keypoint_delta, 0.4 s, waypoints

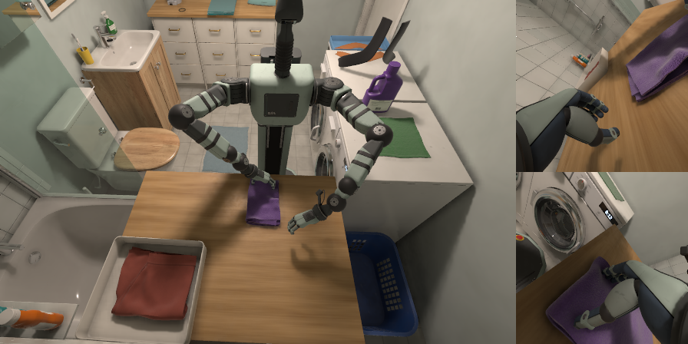R 22 976 629, -1 100 0, 100 1 -4, 81, tips 14 -7 104, 18 88 104, 3 89 106, -10 90 102. L 151 928 392, -25 97 -9, 92 26 30, 30, tips 13 -17 104, 17 -60 106, 3 -60 105, -11 -61 102. Base. Camera 1821, 0 81 58, 100 0 0

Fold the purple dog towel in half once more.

R501501500497499502497501501t499500500i500505498m502499500r500499501 L459502511519499508522510524t500499500i500501500m500501500r500500500 B500500500
